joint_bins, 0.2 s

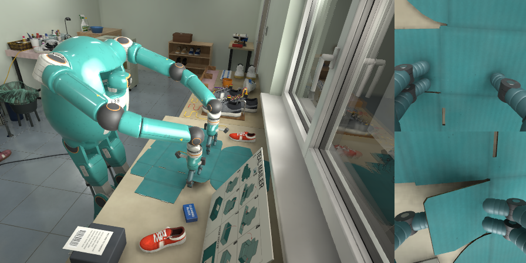R joints 75 33 -71 49 88 -72 -62, 586 -163 786, 0 14 -99, -1 99 14, 47, tips 0 -33 129, 12 31 131, -12 31 131. L joints 82 23 -84 42 -90 71 -54, 585 116 779, 0 1 -100, 1 -100 -1, 72, tips 0 45 145, 12 -44 147, -12 -44 147. Torso joints 483. Base. Camera 800 -933 1476, -23 84 -49, 95 30 6

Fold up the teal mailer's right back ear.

136 126 124 133 131 125 138 94 128 128 128 128 128 128 128 128 128 128 128 128 128 128 128 128 157 128 128 128 128 128 128 128 128 128 128 128 128 128
